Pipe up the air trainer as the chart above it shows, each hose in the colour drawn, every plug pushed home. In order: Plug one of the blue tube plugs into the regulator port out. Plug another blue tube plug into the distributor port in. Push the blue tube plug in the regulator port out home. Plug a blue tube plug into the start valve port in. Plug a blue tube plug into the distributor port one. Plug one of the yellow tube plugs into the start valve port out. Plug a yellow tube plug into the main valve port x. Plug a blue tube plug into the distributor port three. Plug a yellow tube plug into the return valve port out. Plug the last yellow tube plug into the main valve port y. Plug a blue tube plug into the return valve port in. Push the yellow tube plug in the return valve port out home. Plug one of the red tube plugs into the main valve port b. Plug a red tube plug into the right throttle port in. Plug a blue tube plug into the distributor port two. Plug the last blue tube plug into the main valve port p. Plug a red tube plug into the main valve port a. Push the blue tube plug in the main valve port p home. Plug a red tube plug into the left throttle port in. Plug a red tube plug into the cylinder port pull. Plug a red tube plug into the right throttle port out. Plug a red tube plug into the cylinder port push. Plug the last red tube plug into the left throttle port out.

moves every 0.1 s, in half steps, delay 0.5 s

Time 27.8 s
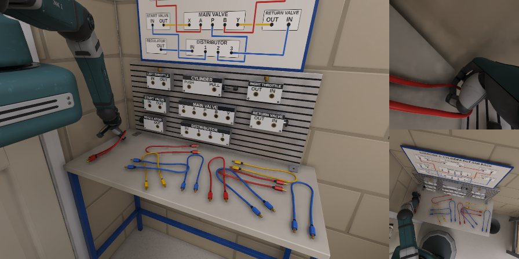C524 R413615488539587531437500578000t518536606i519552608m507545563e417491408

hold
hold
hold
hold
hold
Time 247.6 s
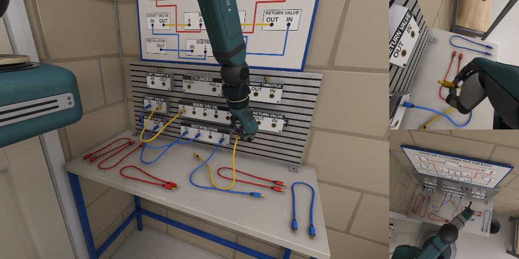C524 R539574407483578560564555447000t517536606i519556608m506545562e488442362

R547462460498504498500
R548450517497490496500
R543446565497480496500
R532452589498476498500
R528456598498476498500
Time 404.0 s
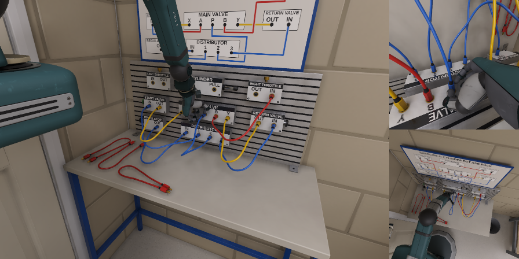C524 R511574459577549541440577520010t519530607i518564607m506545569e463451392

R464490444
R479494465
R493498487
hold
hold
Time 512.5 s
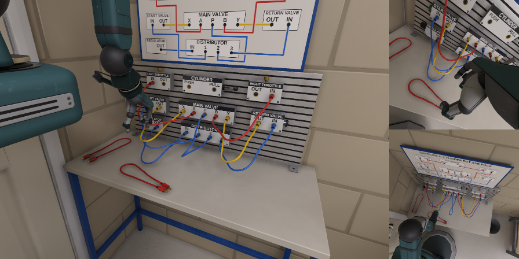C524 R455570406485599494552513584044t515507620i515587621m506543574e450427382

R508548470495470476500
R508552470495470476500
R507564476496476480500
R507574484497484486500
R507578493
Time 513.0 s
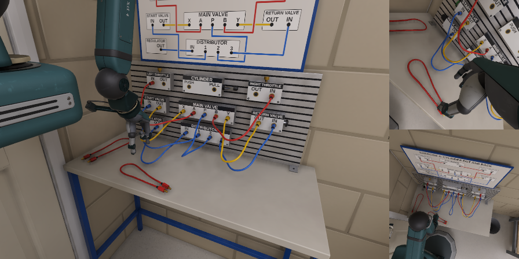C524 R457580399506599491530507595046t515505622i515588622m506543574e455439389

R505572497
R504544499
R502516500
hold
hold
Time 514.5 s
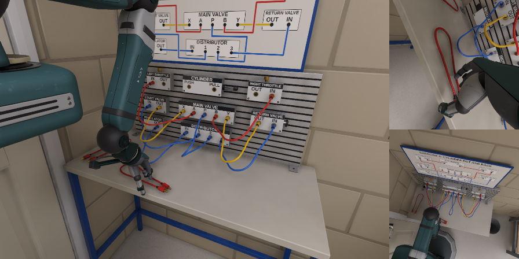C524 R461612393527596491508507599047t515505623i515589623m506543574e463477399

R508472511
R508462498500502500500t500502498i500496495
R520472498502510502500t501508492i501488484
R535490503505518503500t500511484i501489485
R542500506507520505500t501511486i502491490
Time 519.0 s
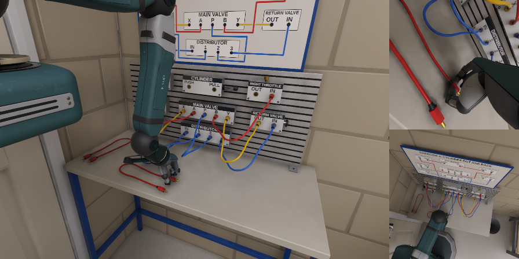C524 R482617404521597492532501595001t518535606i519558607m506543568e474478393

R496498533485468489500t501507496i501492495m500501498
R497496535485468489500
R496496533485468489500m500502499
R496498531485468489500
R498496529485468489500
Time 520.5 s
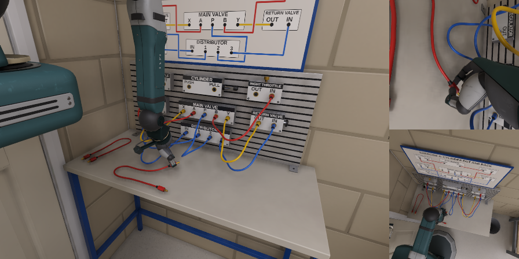C524 R482609418552584487471532590002t518534606i518558607m506546562e464464397

R511458494484468491500
R515448495484468491500
R521438494484468491500
R534424495486476493500t501509496i502491495
R544412497491484494500t501508496
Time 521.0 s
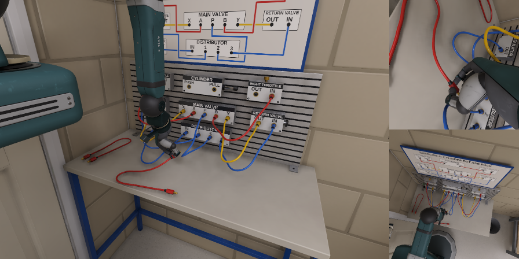C524 R484598417564577494450547573002t518534606i518558607m506546562e463454394

R551406500493494497500t501510495i502490494
R555404501496500499500t501512494i502488493
R557404501496502499500t501514493i503487492
R557404501496502499500t501516491i503485490
R556406503496500499500t502518490i504483489
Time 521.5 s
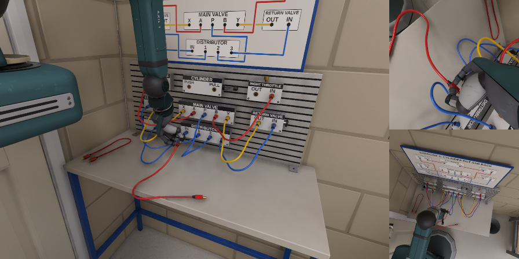C524 R490582417570571502438560551002t518534606i519558607m506546562e462438385

R555412511496498499500t502518489i504483488
R546442538493486497500t502520488i504481487
R536474566491474496500t502519489i504482489
R527502582489468496500t501515492i503486491
R521512586491468496500t501513493i503487492
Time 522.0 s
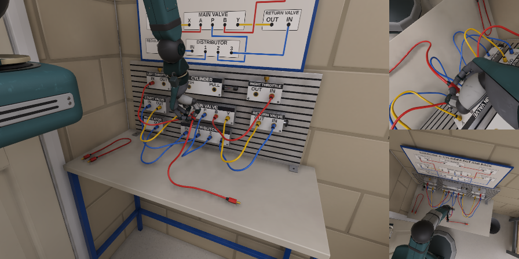C524 R502559417572570500439563548002t518535606i518557607m506546562e460425373

R519512574495478497500t501516491i503485490
R519506564498490498500t501518490i503484489
R519502555500496500500t501519488i504482487
R520500549t501519489i503482488
R512500530t501515492i502486491
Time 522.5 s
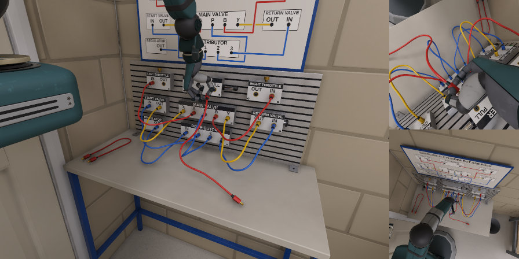C524 R513547432573568508433568531002t518535606i518557608m506546562e461426375

Rt501510495i502489494m500500499
Rt500509495i501490494
hold
Rm500500501
Rt501510495
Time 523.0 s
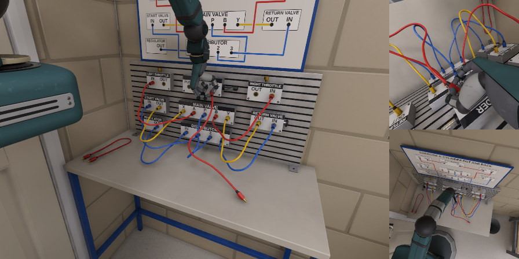C524 R518548447572568513431569525001t518535606i519557608m506546562e463434381

Rt501509495
hold
hold
hold
hold
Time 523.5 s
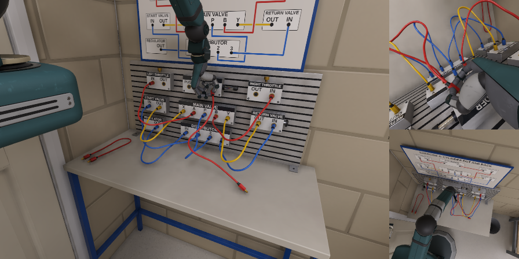C524 R518548448572568513432569525002t517534607i518557608m506546562e463434381

R503500505491508508500
R506502509483516516500
R507502513479518518500
R507502513481518516500
R504500509488512511500
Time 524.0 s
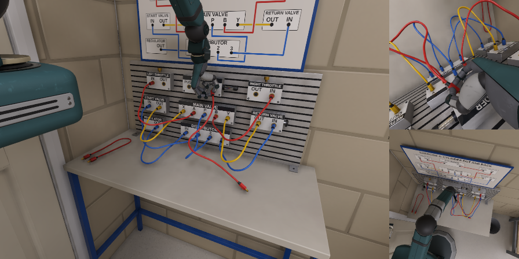C524 R518548448573568513432569525002t518534607i518557608m506546562e463434381

R504500507
R504500507
R504500507
R504500507
R504500507
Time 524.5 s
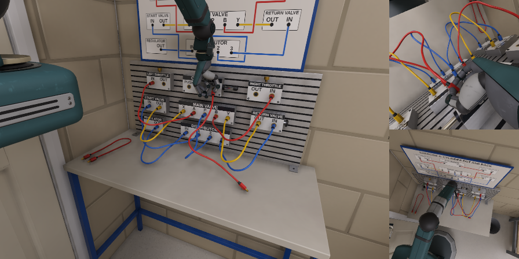C524 R519549449565576495427563525002t518534606i518557608m506546562e466442386

Rt500510495i502490493
R503498505t501513494i503488492
Rt501515493i503486491
Rt501517491i504484489
Rt501518489i504483488
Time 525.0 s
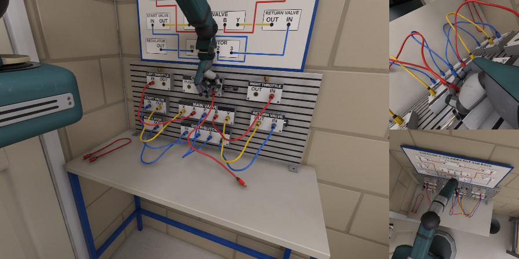C524 R520549451563577492426563525002t518534606i518557608m506546562e467446387

Rt501519488i504482487
R501496506t501520487i504481486
R502494508498500500500
R498492511i504481486
R496490511500498500500
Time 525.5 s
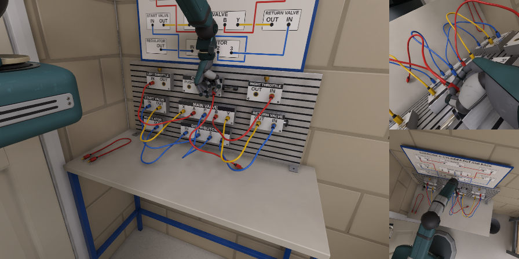C524 R520549451563577493426563525002t518535607i518557608m506546562e467446387

R496486511
R494484511
R496484511505494495500
R498486511512486489500
R498490509517480484500
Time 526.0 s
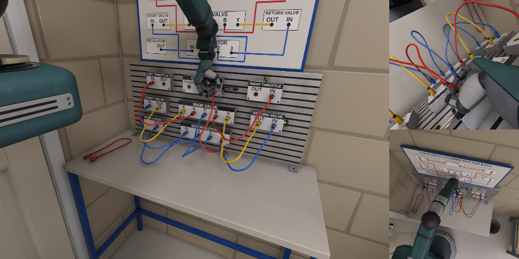C524 R519549452562578492426562524001t518535607i519557608m506546562e467446388

R500490510521476482500
R501490514517480482500
R504490520512488489500
R507490523507494495500
R507492523
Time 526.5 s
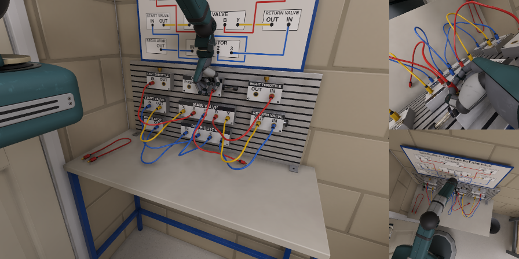C524 R519547453565576498426564523002t519534607i519557608m506546562e465443387

Rt500521486i504481487
R505492513
hold
hold
hold
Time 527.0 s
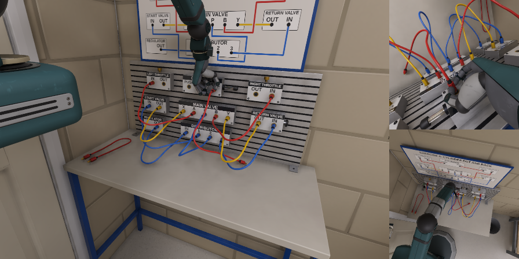C524 R519547454572568515430569521002t521534607i519557608m506546562e464438384

R504494507
R503494504
R500496500
R499498496
hold
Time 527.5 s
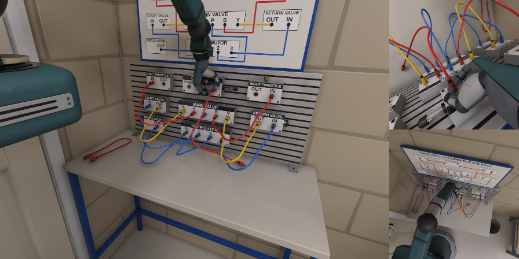C524 R520547455572568515430569520002t521535607i518557608m506546562e464439385

hold
hold
R500498498500500500500
hold
hold
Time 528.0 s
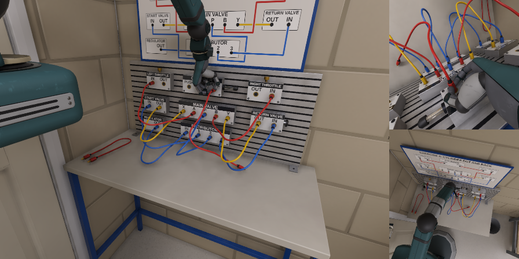C524 R520547455572567516431569521002t521534607i518557608m506546562e464438384

hold
Rt500518488i504483489
Rt500508496i502492496
R499498496t500499500i500501500
Rt500497500i500503500
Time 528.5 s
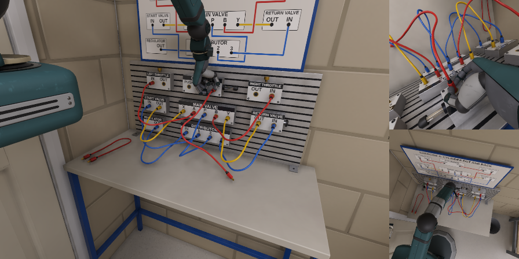C524 R520547455572568515431569521002t521535607i518557608m506546562e464438384

Rt500495500i499505500
Rt499494501i499506500m500499504
Rt498498500m500499506
R500500500t498500499i500502500
Rt498501499m500500506
R491492498i500499500m500500505
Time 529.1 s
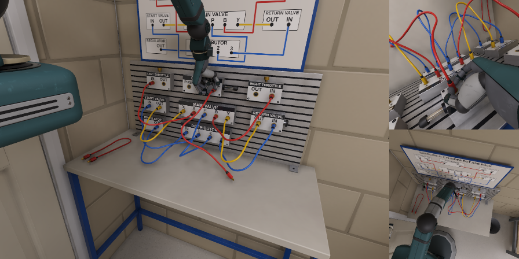C524 R519546455572567516431569521005t521533607i518560608m506546562e464438384

R480484494500498500500t499499500i500501500m500499505
R471478479
R466480462t499498500i499502500
R464482450m500500501
R463486448500500500500
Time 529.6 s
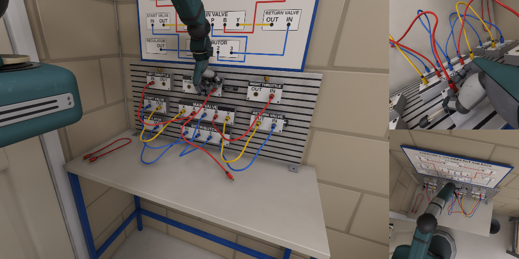C524 R520547455572568516431569521009t518530607i518564608m506545570e463437384

R474490462
R489496484
hold
hold
hold
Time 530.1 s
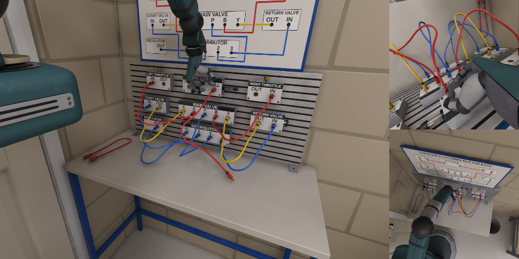C524 R511542446572567517431569520012t517528607i517566608m506544574e458427377

hold
R490506469504514501500
R481512436511528504500
R476512419513534504500
R476512419513536505500
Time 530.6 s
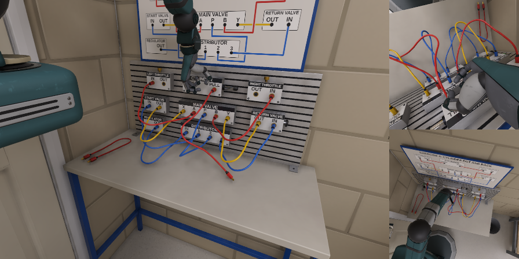C524 R509541443572567517431569520012t517528607i517566608m506544574e457425376

R475514423511536506500
R477514425511536506500
R479512425513534505500
R479512425513534505500
R479512427513534505500
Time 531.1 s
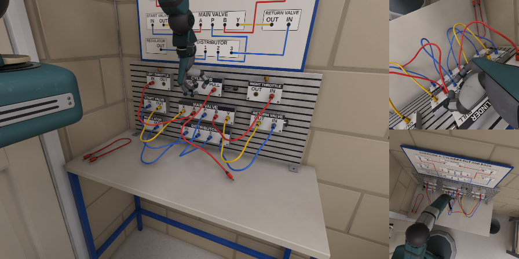C524 R505543430573568508435565538012t517528607i517566608m506544574e455419370

R480512429513536505500
R480512431513536505500
R482512432511534506500
R488512441513534505500
R493516453514534507500
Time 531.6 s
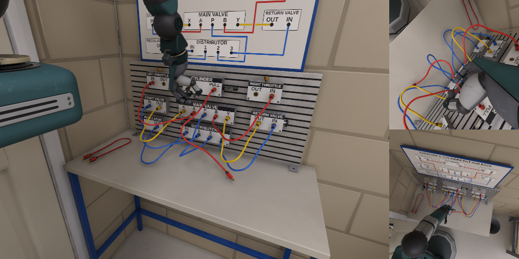C524 R499547410570572493448556565012t517528607i517566608m506544574e454414362

R503520473514534507500
R511524492516534507500
R521530514516534509500
R529534533516532509500
R536536548518530509500
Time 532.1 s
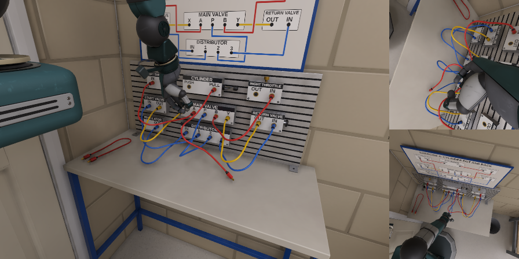C524 R494550393562577482470544584012t517528607i517566608m506544574e455412358

R538538558518530509500
R539538562520532510500
R538538560520530510500
R533548551516526509500
R524560540514520507500
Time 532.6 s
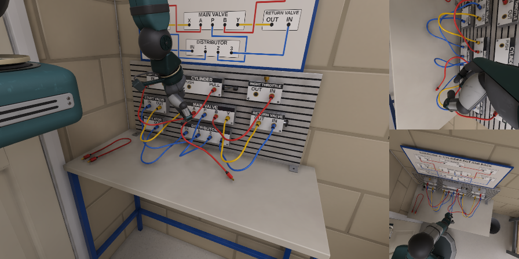C524 R497557394550583477492532595012t517528607i517566608m506544574e461417363

R513568524
R502566510
R498542502
R498514500
hold
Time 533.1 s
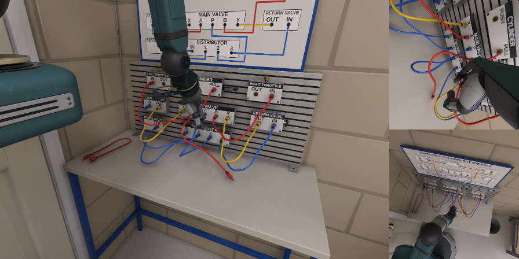C524 R507570409535591479518515597012t517528607i517566608m506544574e471433374

hold
hold
hold
R498520500
R498540502498500502500
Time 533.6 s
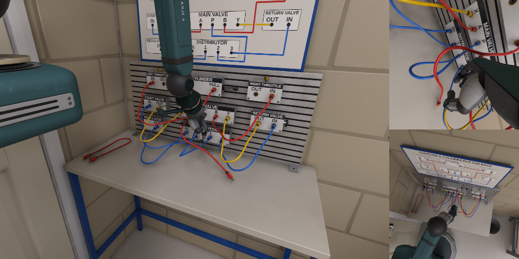C524 R508580411534592480520513597012t517528607i517566608m506544574e474441378

R500544502
R502536502
R504526497500502500500
R504518497
R504510497
hold
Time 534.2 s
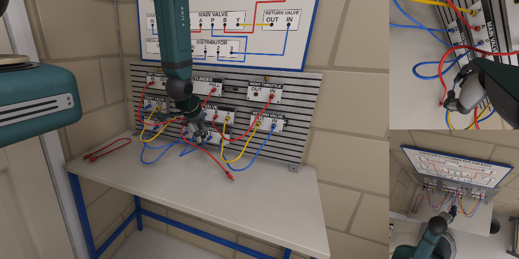C524 R508586412533592480520514597012t517528607i517566608m506544574e476446380

hold
Rt501505500i501494500
hold
hold
Rt500502499i501494499
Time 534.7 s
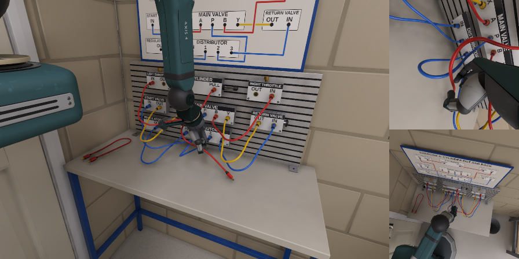C524 R509591411532592479521514597012t517528607i517566608m506544574e478450381

Ri501494500
Rt500502500
Rt500503500i500495500
Rt500504500i500495499
Ri501495499
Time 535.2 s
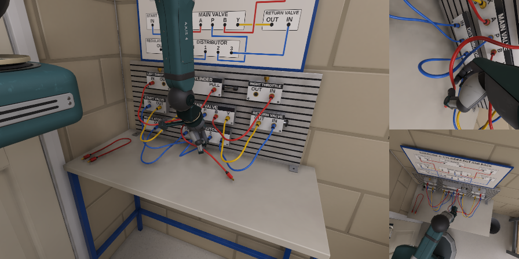C524 R509591411532592479521514597004t518533607i518560608m506544574e478450381

Rt500504500i501494499
Rt500501500i501497499
Rt500504498i501495497m500500499
Rt501509495i502491494m500500497
Rt501512493i502488492
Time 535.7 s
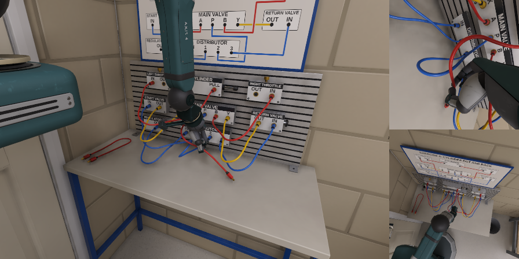C524 R509591411532592479521514597000t518535607i519554609m506544574e478450381

Rm500500497
Rm500500497
Ri502489493m500500497
Rm500500497
Rm500500497
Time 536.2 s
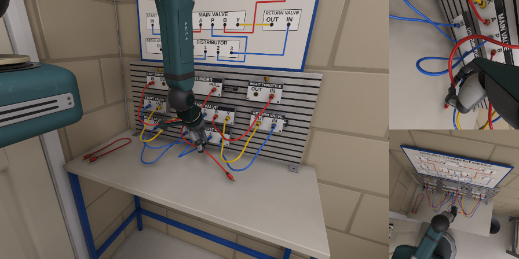C524 R509591411532592479521514597000t518536607i520553609m506544572e478450381

R497498496m500500497
R480492473502502500500m500500497
R463486446504506501500m500500497
R451482436504508501500
R447482441506508501500m500501498
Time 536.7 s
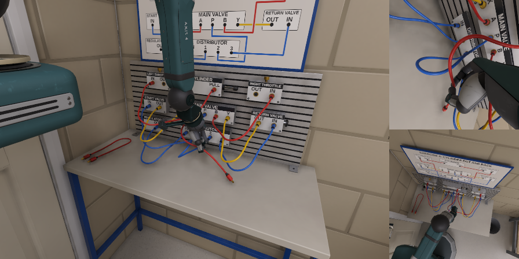C524 R509591411532592479521514597000t518536607i519553608m507544567e478450381

R444488456508506500500
R443492471511506502500
R441494479513506504500
R444496485513504504500
R465498491
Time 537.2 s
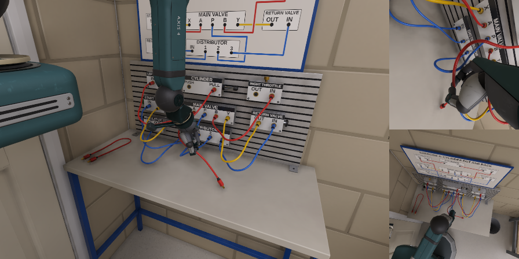C524 R500588401531593481525512596000t518536607i519553608m507544564e477447380

R487500496
R498502498500500500500
hold
hold
R498500500
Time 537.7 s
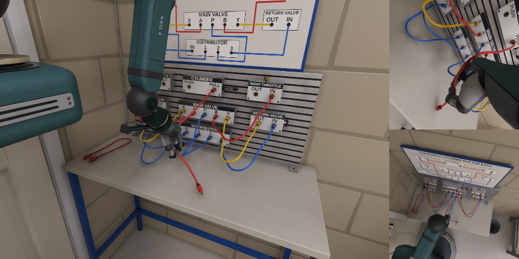C524 R486586395529595489529502596000t518536606i519553608m507545563e474447382

Ri502488493
R507504505t501518490i503483488m500500501
R519508513500502498500t502521487i504480485
R528512517t502521486
R530512518500502500500m500500499
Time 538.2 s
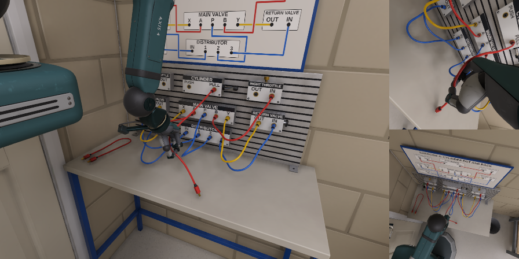C524 R486586395528595489530502595000t518536606i519553608m507545563e474447382

R523508512500502500500t501517490i503485489m500500501
Rt500503498i500501497m500499505
Rt499489501i498517500
Rt498484501i497519500m500498506
R500500502t498482501i497520500m500500503
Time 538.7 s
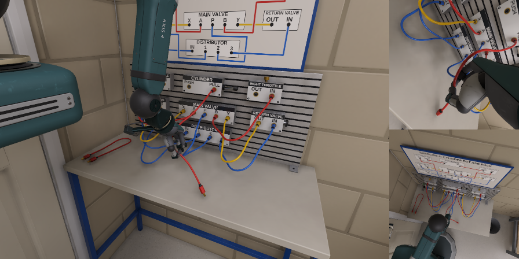C524 R490588398529595488531502595000t518537606i519552608m507545563e476448382

Rt499490500i499509500m500500506
Rt500497500i500503500
R500498500i500499500
R496484501
R490464502500498500500
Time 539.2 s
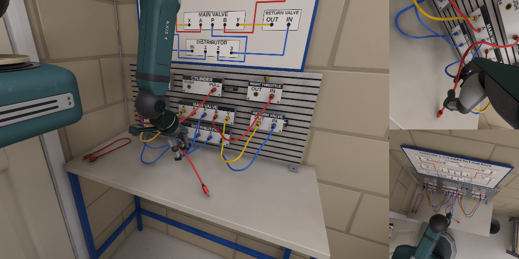C524 R492588398529595488532502595019t517523607i517571608m507543570e476449382

R485440505500496500500
R483422507500494500500
R487438505
R494472501
hold
